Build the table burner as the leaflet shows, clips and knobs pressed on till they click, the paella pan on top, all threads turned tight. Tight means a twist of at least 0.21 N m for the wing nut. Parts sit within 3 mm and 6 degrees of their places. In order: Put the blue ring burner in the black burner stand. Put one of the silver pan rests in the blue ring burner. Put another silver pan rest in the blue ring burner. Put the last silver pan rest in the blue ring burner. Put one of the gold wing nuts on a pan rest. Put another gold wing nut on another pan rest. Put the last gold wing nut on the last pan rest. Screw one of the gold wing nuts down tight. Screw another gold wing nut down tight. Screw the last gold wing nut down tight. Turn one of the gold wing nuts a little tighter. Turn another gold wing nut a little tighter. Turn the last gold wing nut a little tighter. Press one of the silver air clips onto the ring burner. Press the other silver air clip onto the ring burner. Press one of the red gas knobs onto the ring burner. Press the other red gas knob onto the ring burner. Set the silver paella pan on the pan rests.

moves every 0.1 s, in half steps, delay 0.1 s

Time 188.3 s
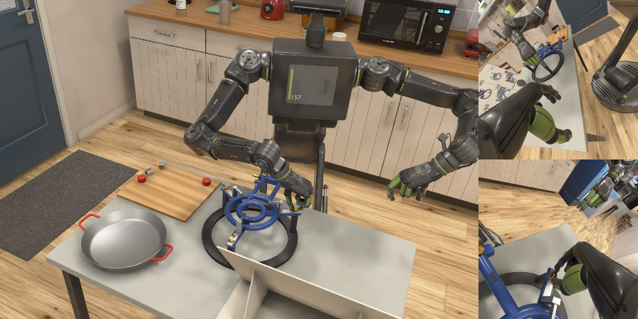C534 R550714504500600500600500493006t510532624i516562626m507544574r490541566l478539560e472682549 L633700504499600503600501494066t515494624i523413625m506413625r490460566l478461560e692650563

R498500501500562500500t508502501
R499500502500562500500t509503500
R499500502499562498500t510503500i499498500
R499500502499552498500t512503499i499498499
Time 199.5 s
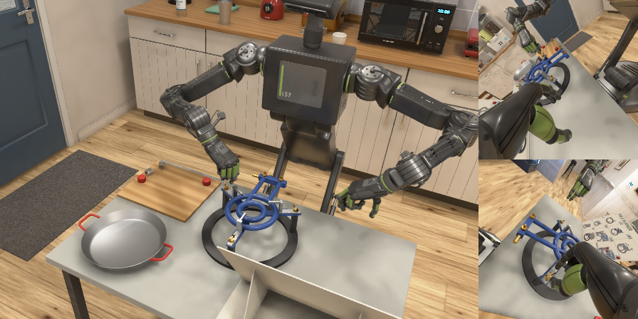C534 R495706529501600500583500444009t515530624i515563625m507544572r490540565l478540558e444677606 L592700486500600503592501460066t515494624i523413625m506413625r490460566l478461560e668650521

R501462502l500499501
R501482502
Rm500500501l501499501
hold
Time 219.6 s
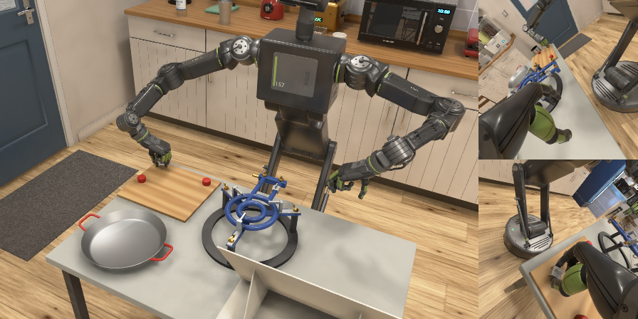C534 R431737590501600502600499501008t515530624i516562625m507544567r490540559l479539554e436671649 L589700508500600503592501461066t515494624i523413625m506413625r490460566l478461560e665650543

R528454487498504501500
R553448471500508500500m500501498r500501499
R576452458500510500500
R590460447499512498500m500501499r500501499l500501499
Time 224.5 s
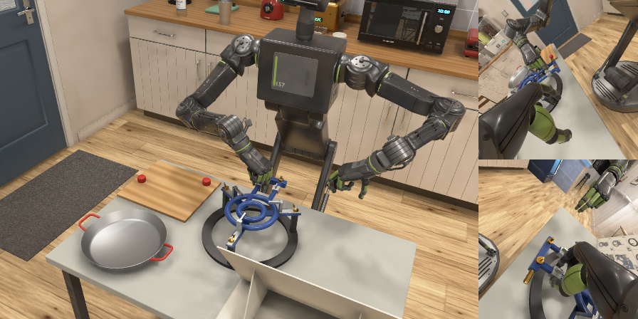C534 R522717534500600500591500458008t516531624i515562625m507545563r490543556l478542551e459686601 L589700508500600503592501461066t515494624i523413625m506413625r490460566l478461560e665650543

R500512503
R500500503
R498494501
R498490501
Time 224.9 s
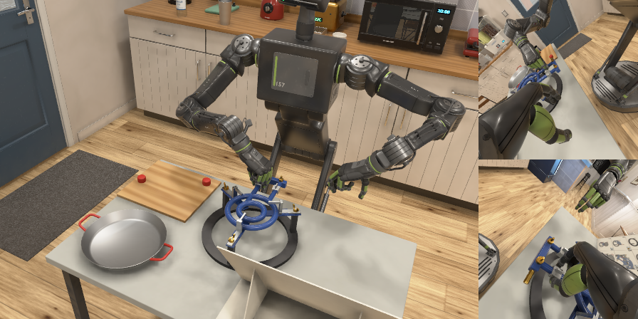C534 R522717534500600501591501458008t516531624i515562625m507545563r490543556l478542551e459686601 L589700508500600503592501461066t515494624i523413625m506413625r490460566l478461560e665650543

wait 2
R500494503t502527490i505472488
R500498503t502521493i504479492
Rt500507498i501493498
R500498503t500499500i499501500
Rt500497500i499503500
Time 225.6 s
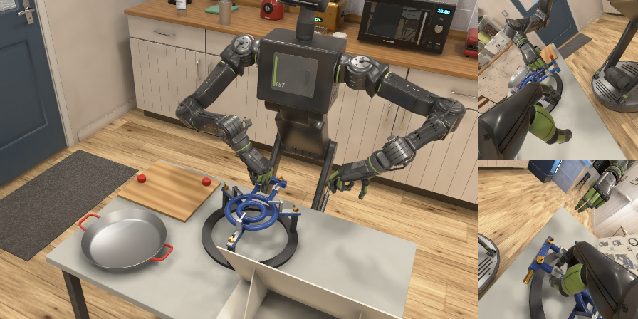C534 R522716534500600501591501458008t516531624i516562626m507545563r490543556l478542551e459686601 L589700507500600503592501461066t515494624i523413625m506413625r490460566l478461560e665650543

Rt500495500i500505500
Rt499493500i499508500m500498503r500498504l501498503
Rt499495500i500506500m500497505r500499503l500499503
Rm500499509r500498507l500499504
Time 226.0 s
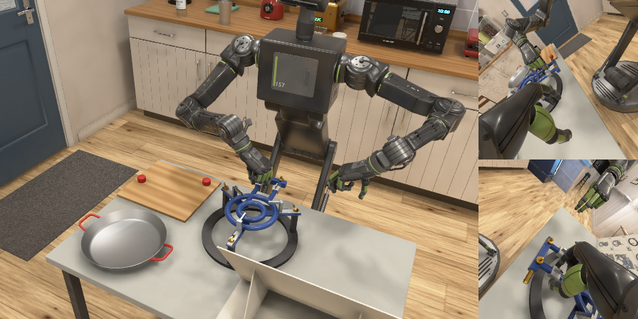C534 R522716534500600501591501458014t516526624i515567626m507545563r490543556l478542551e459686601 L589700508500600503592501461066t515494624i523413625m506413625r490460566l478461560e665650543

Ri500500499m500500506r500499504l500499502
Rm500501506l501498504
Ri500499500r500500502
R500490503r500500502l501499503
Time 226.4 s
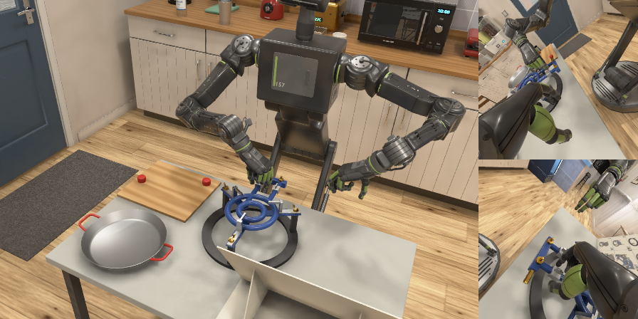C534 R522716534499600501591501458020t515522624i515571625m507543572r490541562l478540556e459686601 L589700508500600503592501461066t515494624i523413625m506413625r490460566l478461560e665650543

R500478503r500500502
R500460503r500500502l500500502
R500450503500498500500
R500456503
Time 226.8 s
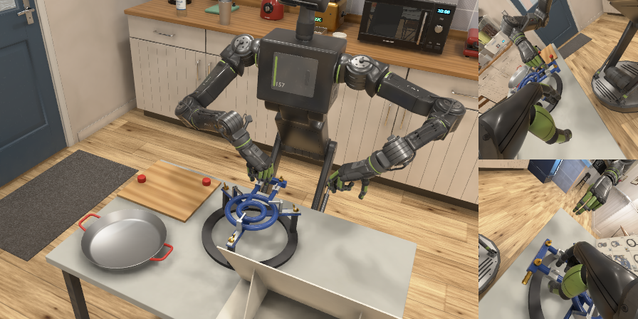C534 R522711534500600501591501458020t515522624i515571626m507543574r490541565l479539559e459684600 L589700508500600503592501461066t515494624i523413625m506413625r490460566l478461560e665650543

R501470502r500499501
R500486503
hold
hold
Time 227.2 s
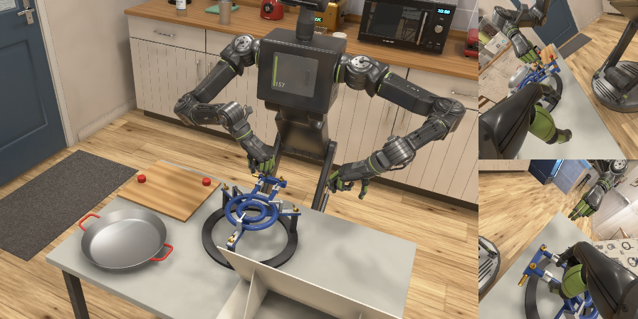C534 R522705534500600501591501459020t515522624i515571626m507543574r490540566l478539560e458681597 L589700508500600503592501461066t515494624i523413625m506413625r490460566l478461560e665650543

hold
Ri500502500m499500501
Rt499492502i501511502m499501512
Rt499480502i502522502m498512533
Rt500471500i505526500m498542547
Rt501473497i506522497m499555539
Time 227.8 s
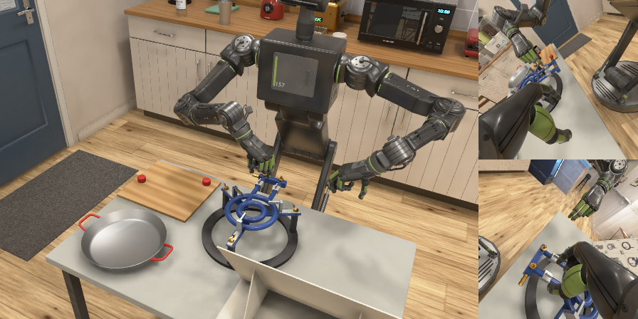C534 R522704534500600501591501459033t514515626i516582628m506544587r490540566l478539560e458681598 L589700508500600503592501461066t515494624i523413625m506413625r490460566l478461560e665650543

Ri506514497m502549519
Ri504508498m502528503
Rm502512499
hold
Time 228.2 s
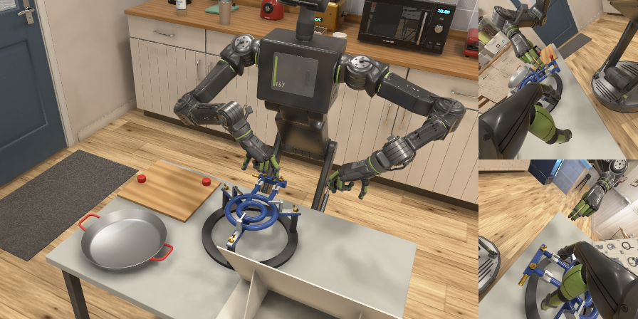C534 R522705534500600501591501459096t515489623i522603625m505598626r490540566l478539560e458681598 L589700508500600503592501461066t515494624i523413625m506413625r490460566l478461560e665650543

hold
Rm500501500
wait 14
R488494504t499506502i500497501m500497500
R473490510t499517502i500488501m500488500
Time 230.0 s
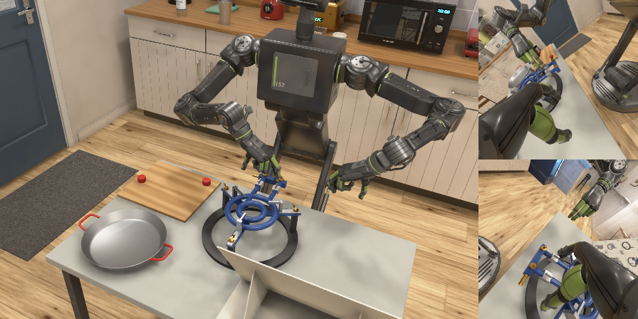C534 R522705534500600501591501459096t516488623i523605625m507606625r490540566l478539560e458681598 L589700508500600503592501461066t515494624i523413625m506413625r490460566l478461560e665650543

R442492519500502500500
R414502528t500511500i500491499m500488500
R391510534t500507499i500492499m500488500
R381516537498502501500t500509500i500490500m500488500
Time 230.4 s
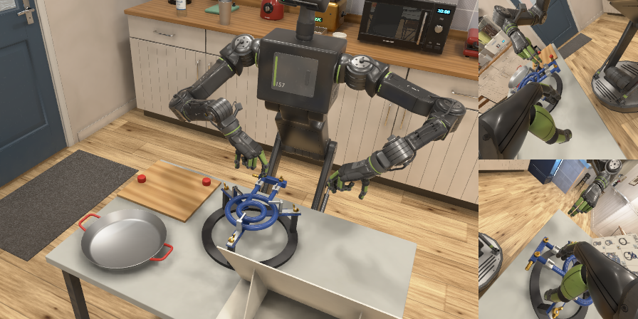C534 R511703537500600501591501458074t515504625i523592626m506594625r490540566l478539560e452680604 L589700507500600503592501461066t515494624i523413625m506413625r490460566l478461560e665650543

R375518539t500512500i500488500m500488500
R375522539t500502500i500499500m500499500
R377524537t501510499i500496500m500496499r500501498l501501498
R377524537501502502500t500502500i500495500m500495500r500501500l501500500
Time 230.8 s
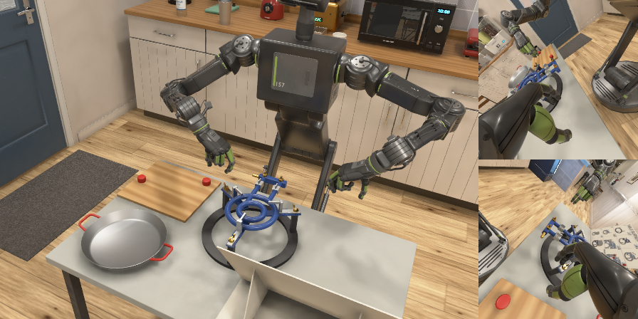C534 R484707545499600500590501457052t515514625i523581625m506581626r490540566l478539560e442677622 L589700508500600503592501461066t515494624i523413625m506413625r490460566l478461560e665650543

R377526537t500503500i500495500m500495500
R377528537t500501500i500499500m500499500r500500501l500500501
R377528535500502500500t501514498i500494499m500495499r500500498l500501499
R377530535t500501500i500499500m500499500r500499500l500501500
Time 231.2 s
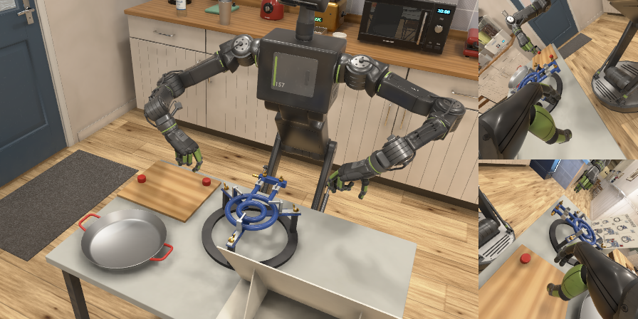C534 R457713554499600501590501456046t515517625i523578626m506578625r490541566l479539560e437674634 L589700508500600503592501461066t515494624i523413625m506413625r490460566l478461560e665650543

R378532536501502502500t500498500
R381532537500502503500r500500501l500499501e493484500
R390532533t500496500e495486489
R407530528
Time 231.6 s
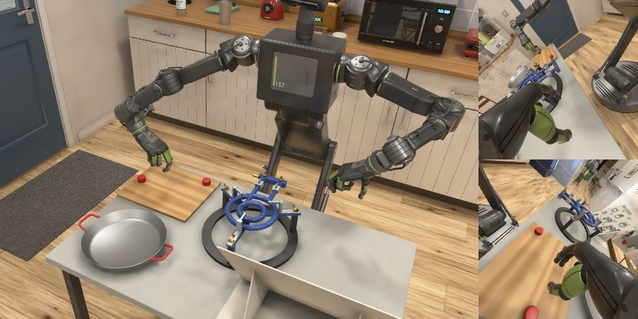C534 R431720561500600501589500455043t515519624i523576625m506576625r490540566l479540560e436671637 L589700508500600503592501461066t515494624i523413625m506413625r490460566l478461560e665650543

R437526519
R464520511
R486512505501500502500
hold
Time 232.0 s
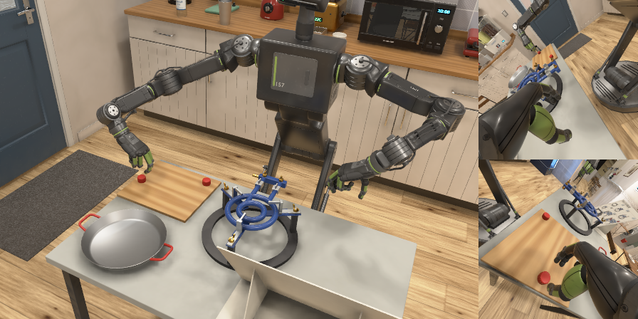C534 R416725566500600500589501455044t515517624i523576626m506576625r490540566l478539560e436670632 L589700508500600503592501461066t515494624i523413625m506413625r490460566l478461560e665650543

hold
hold
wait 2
R502500499
hold
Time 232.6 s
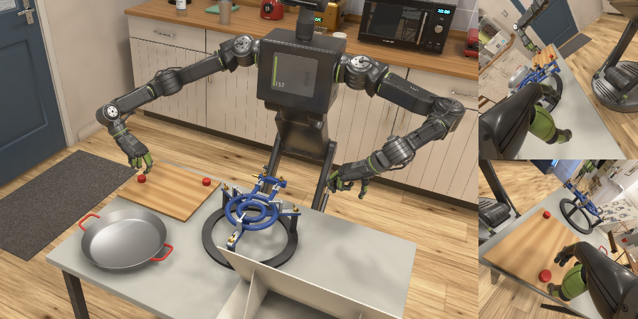C534 R415726566499600501589501455044t515517624i523576626m506576625r490540566l478539560e436670632 L589700508500600503592501461066t515494624i523413625m506413625r490460566l478461560e665650543

hold
hold
R501520502
R502542503499500498500
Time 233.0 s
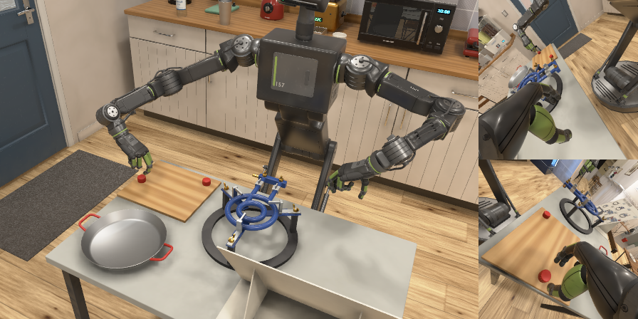C534 R416726566499600501589501455044t515517624i523576626m506576625r490540566l478539560e436670632 L589700508500600503592501461066t515494624i523413625m506413625r490460566l478461560e665650543

R502548503500500497500
R502540503t500501500i500499500
R501530502t500506500i500497500m500497500r500500499l501500499
R501524502t500501500i500499500m500499500r500499500l501500500
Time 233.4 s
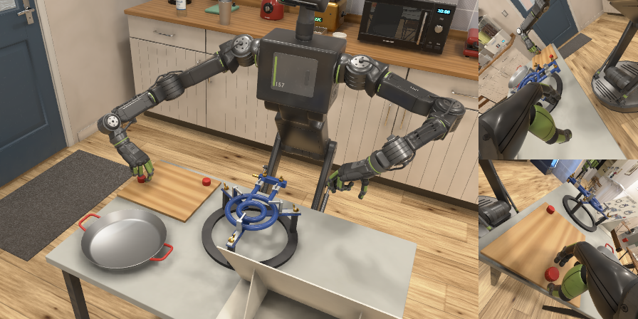C534 R416735566500600501589500455044t515518624i523576626m506576625r490540566l478539560e438673629 L589700508500600503592501461066t515494624i523413625m506413625r490460566l478461560e665650543

Rt500506499i500497499m500497499r500500499l500500499
R501504502t500499500i501500500m500499500r500500501l500501500
Rm500500501
Rt500503501i500496501m500496501
Ri500495500m500495500
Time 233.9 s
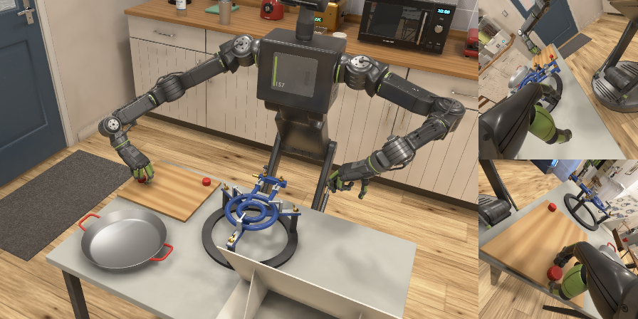C534 R416738566500600501589500455038t515521624i524574625m506574625r490540566l479539559e438674628 L589700508500600503592501461066t515494624i523413625m506413625r490460566l478461560e665650543

Rt500504500i500494500m500494500
Rt500506500i500493500m500494500
Rt500506500m500495500l500499500
Ri500494500m500494500
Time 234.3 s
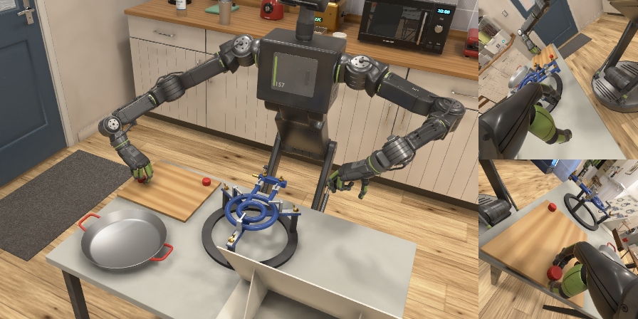C534 R416737566500600501589501455030t515523625i524568626m506568626r490540566l479540559e438674628 L589700508500600503592501461066t515494624i523413625m506413625r490460566l478461560e665650543

Rt500507500i500493500m500494500
Rt500503499i500498500m500494500
Rm500497499
Rt500510497i499495498r500500499
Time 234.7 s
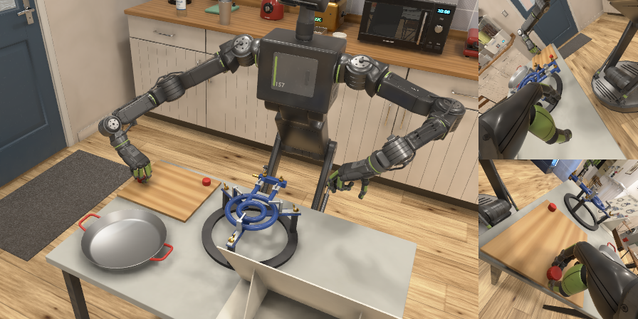C534 R416737566500600501589501455024t515524626i524563626m506562626r490540566l478539560e438674629 L589700508500600503592501461066t515494624i523413625m506413625r490460566l478461560e665650543

Rt501517496i499493497m500496497r500500497l501501498
Rt501520495i498490497m499494497
Rm499493497r500500497l501501497
Rr500500497
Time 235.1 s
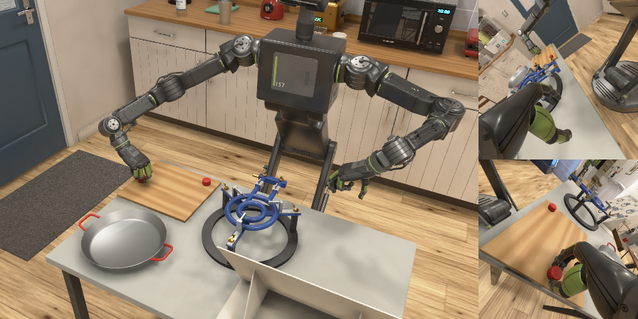C534 R416737566500600501589501455022t515526625i524563625m506561625r490540564l479539558e438674628 L589700508500600503592501461066t515494624i523413625m506413625r490460566l478461560e665650543

Rr500500497l500500498
Rr500500497l500500498
hold
R500494500r500500497l500501498
R500480500
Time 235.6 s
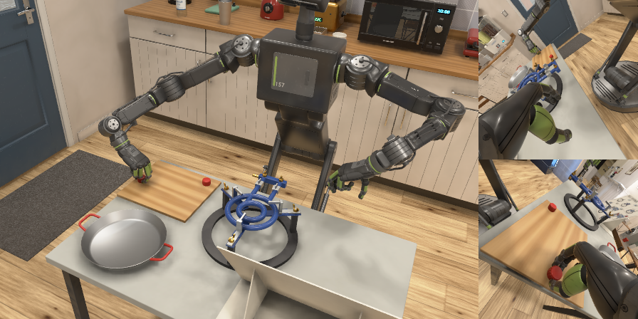C534 R416737566500600501589501455021t515526625i524562626m506561625r490540560l479540555e438674628 L589700508500600503592501461066t515494624i523413625m506413625r490460566l478461560e665650543

R516462498500502500500t502515496i499491497m500495498r500501497l500501498
R544448493t502513498i499492498m500496499l500501498
R573446489500504500500l500501498
R594452484499506498500t501514497m500495498r500501499e493494545
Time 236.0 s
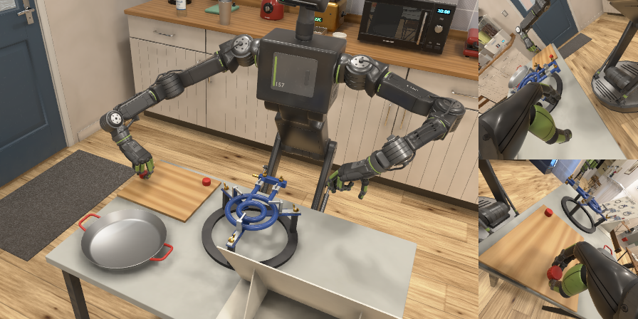C534 R418732566500600501589501454021t515526625i524563626m506561625r490540558l478541553e437673633 L589700508500600503592501461066t515494624i523413625m506413625r490460566l478461560e665650543

R606460480500506497500t501515496i498491497e496494532
R611464479500504497500t501517495i498490497m500493497r499502499
R611468479499504498500
R610468478499506498500
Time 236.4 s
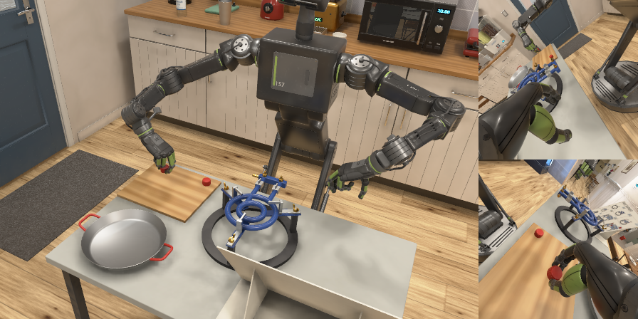C534 R442721561500600501587501451021t515526625i524563626m506561625r490542556l478542551e436672640 L589700508500600503592501461066t515494624i523413625m506413625r490460566l478461560e665650543

R610470478500506497500t502515496i499491497m500494497
R610470477500506497500t502513497m500495498
R611472479500506500500i499492497
R611472479500506500500t501513497
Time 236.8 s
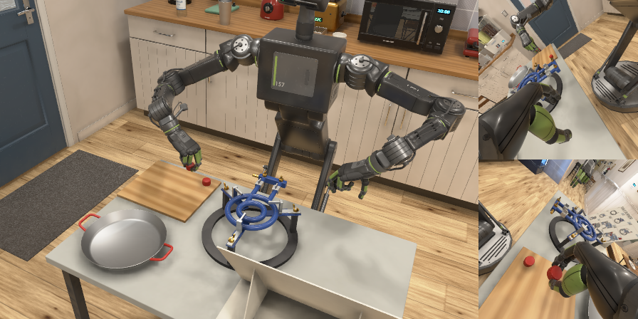C534 R465714555501600501585500447021t515526625i524563626m506561625r490543556l478542551e437674638 L589700508500600503592501461066t515494624i523413625m506413625r490460566l478461560e665650543

R610472477499506498500i498492498
R610474477499506498500
R611476479499506498500
R612478478500506497500
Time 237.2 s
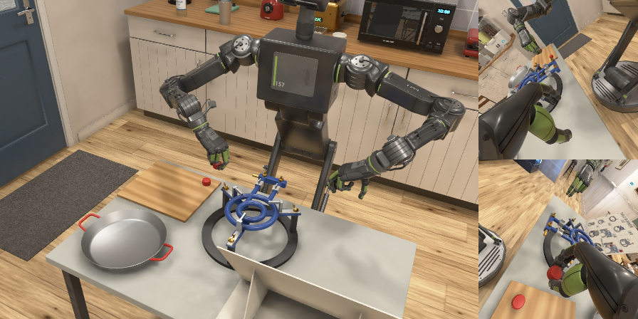C534 R489709550500600501582500443021t515526625i524563626m506561625r490543556l478542551e441678628 L589700508500600503592501461066t515494624i523413625m506413625r490460566l478461560e665650543

R612478478502506499500
R610480477500506500500
R610482477499506498500
R612486478499506498500
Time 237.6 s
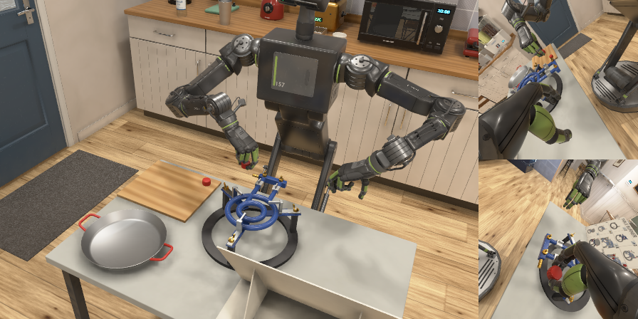C534 R514704545501600502580501440021t515526625i524563626m506561625r490543556l478542551e450682611 L589700508500600503592501461066t515494624i523413625m506413625r490460566l478461560e665650543

R608492479499506498500
R602500481
R578512485500504500500t501515496i499490497
R541522492t501517496m500494498
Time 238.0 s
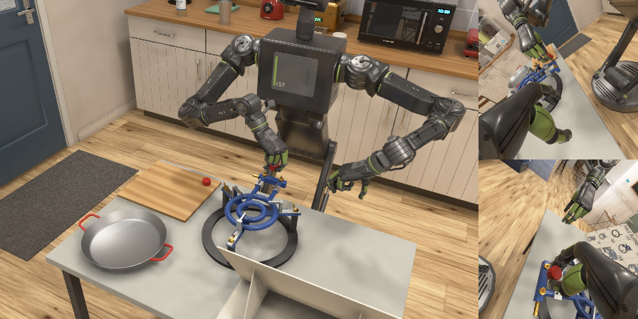C534 R537702540501600502577500437021t515526625i524563626m506561625r490543556l478542551e464685596 L589700507500600503592501461066t515494624i523413625m506413625r490460566l478461560e665650543

R513522498
Rt501515497
R500502503t501512497i498492497m500495498
hold
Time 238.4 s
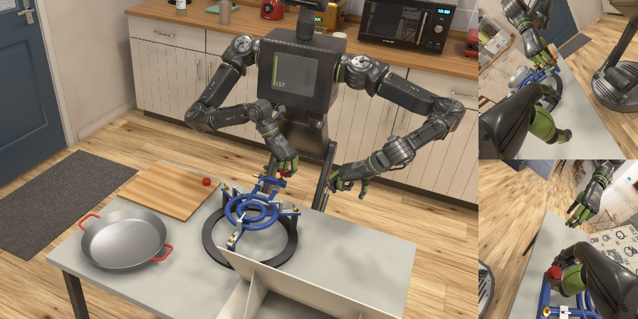C534 R543706538501600502577501436021t515526625i525563626m506562626r490543556l478542551e468687594 L589700508500600503592501461066t515494624i523413625m506413625r490460566l478461560e665650543

hold
Rt502513497
hold
R497500502
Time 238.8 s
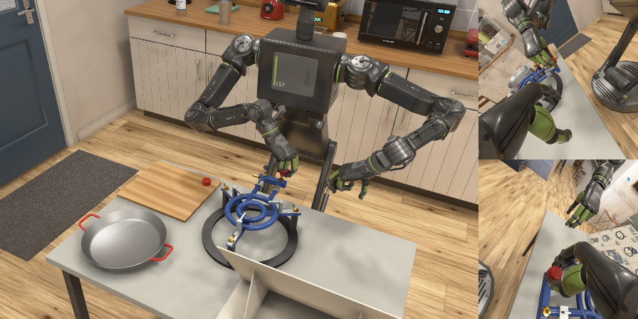C534 R543706538501600502577500436021t515526625i524563626m507561625r490543556l478542551e468687594 L589700508500600503592501461066t515494624i523413625m506413625r490460566l478461560e665650543

hold
hold
hold
R493504500498500501500
R489510498498500504500
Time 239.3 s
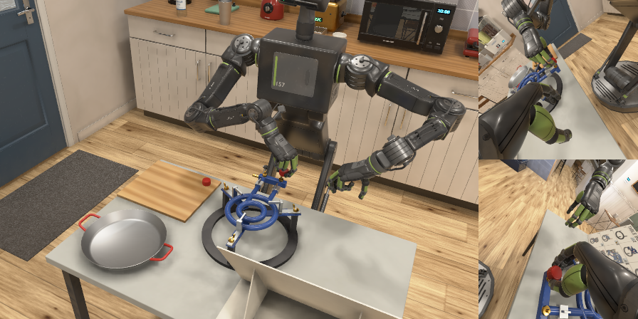C534 R543706538501600502577500436021t515526625i524563626m507561625r490543556l478542551e468687594 L589700508500600503592501461066t515494624i523413625m506413625r490460566l478461560e665650543

R490512500
R496508501
hold
Rt501515497i498491498m499495498
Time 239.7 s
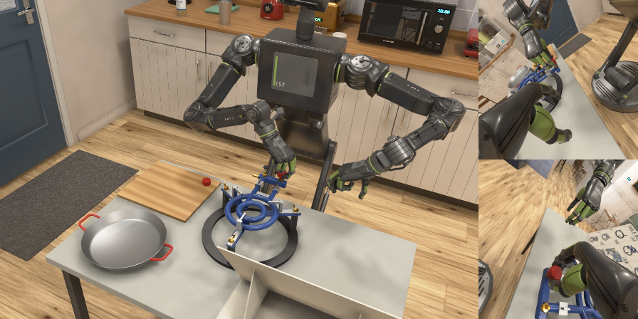C534 R541708538499600501577501436021t515526625i524563625m507561625r490543556l478542551e467687595 L589700508500600503592501461066t515494624i523413625m506413625r490460566l478461560e665650543

R500502503t501513497i499492498
hold
R500500503t501515496i499491497
R500504503t502520494i498488496m500492496
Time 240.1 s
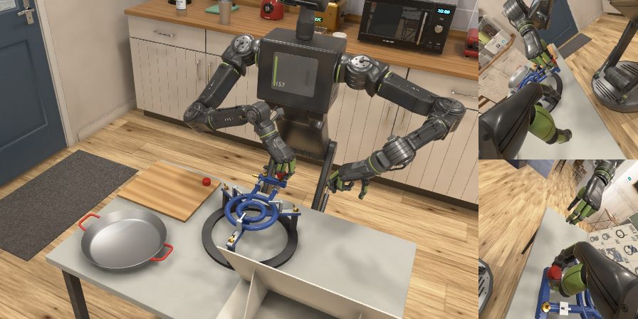C534 R541708538499600501577501436021t515526625i524563626m506561625r490543556l478542551e467687595 L589700508500600503592501461066t515494624i523413625m506413625r490460566l478461560e665650543

R500510503t502521494
R500512503
R500512503
R500512503
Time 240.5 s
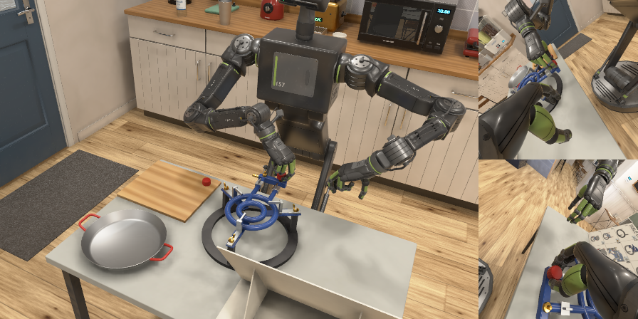C534 R541710538499600501577501436020t515527625i525563626m506561625r490543556l478542551e467688596 L589700507500600503592501461066t515494624i523413625m506413625r490460566l478461560e665650543

R500512503
R500516503t503523493i497487496m500491497
R500518503t503526491i497486495m500490496
R500510503t503528491i497485495m499489496
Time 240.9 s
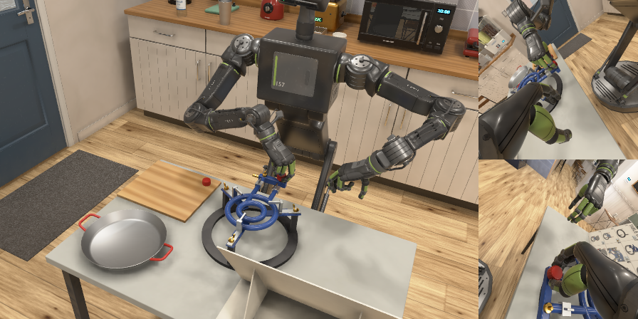C534 R541711538500600500577500436020t515526625i525562626m506560624r490543556l478542551e467688596 L589700508500600503592501461066t515494624i523413625m506413625r490460566l478461560e665650543

R498500504
R498494504t504528491
R500492503m500489495
R500492503t503520494i498487496m500492496
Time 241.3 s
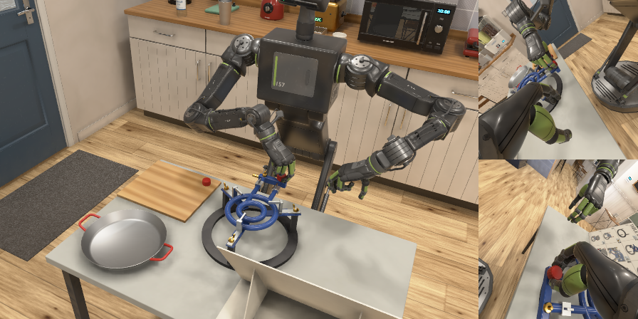C534 R541711538499600501577501436020t514527625i524563626m506561625r490543556l478542551e467688596 L589700508500600503592501461066t515494624i523413625m506413625r490460566l478461560e665650543

R500492503t503522493i498486495m500491496
Rt503525492i497485495m500489495
Rt504527491i497483494m500488495
hold
R500496503
R500498503t502521494i497487496m499491496
Rt501507499i499496499m500497499
Rt500499500i500501500m500501500
R500500503t500497500i500503500m500504500
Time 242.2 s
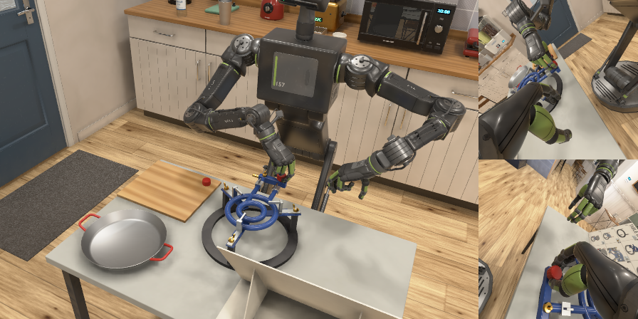C534 R541710538499600501577501436021t515526625i525563626m506561626r490543556l478542551e467688596 L589700507500600503592501461066t515494624i523413625m506413625r490460566l478461560e665650543

Rt500496500i500505500m500505500
Rt500490499i500513499m500514499r500500503l501498502
R500500503t500493499i499510499m500511499r500499504l500499503
Rt500497499i499506499m500507499r500498507l501498506
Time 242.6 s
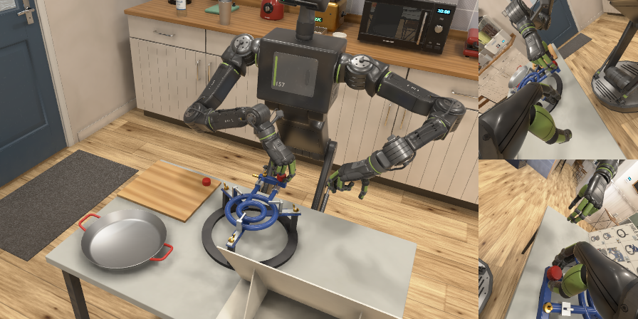C534 R541710538499600501577501436032t515521625i525569626m507568626r490543556l478541551e467688596 L589700508500600503592501461066t515494624i523413625m506413625r490460566l478461560e665650543

Rt500501500m500501500r500499504
Rt500502500i500499500r500501503l500500503
R500498503r500500502l500500502
R500486503r500500502l500500502
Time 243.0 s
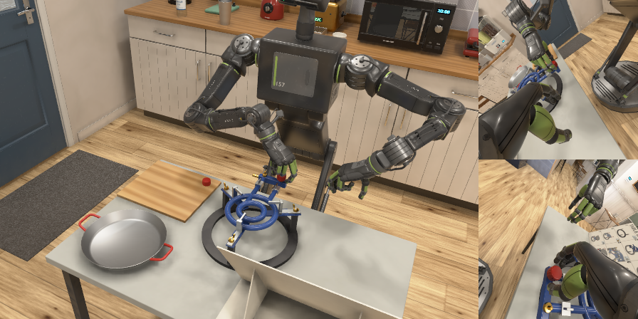C534 R541710538499600501577501436042t515518624i524575625m507575625r490541563l479540557e467688596 L589700508500600503592501461066t515494624i523413625m506413625r490460566l478461560e665650543

R495472504498498501500t500499500i500502500m500502500l501499502
R477456512r500500501
R449450522500496500500r500499501
R414470535500492500500t500499500
